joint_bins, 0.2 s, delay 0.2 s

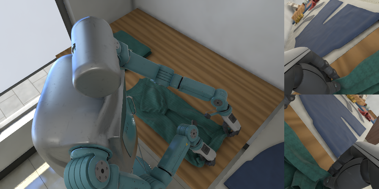R joints 32 1 -58 82 -13 -95 86, 459 -40 840, 0 0 -100, 84 -54 0, 1, tips 14 44 123, 17 59 125, 4 60 124. L joints 48 10 -43 50 48 -48 -21, 596 95 841, 0 0 -100, -77 64 0, 0, tips 16 -44 123, 23 -57 126, 5 -53 124. Torso joints 392. Base. Camera 224 -422 1888, -5 59 -80, 100 1 -6

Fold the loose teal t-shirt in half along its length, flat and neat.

128 128 128 128 128 128 128 0 128 128 128 128 128 128 128 128 128 128 128 128 127 128 128 127 1 128 128 128 128 128 128 128 128 128 128 128 128 128
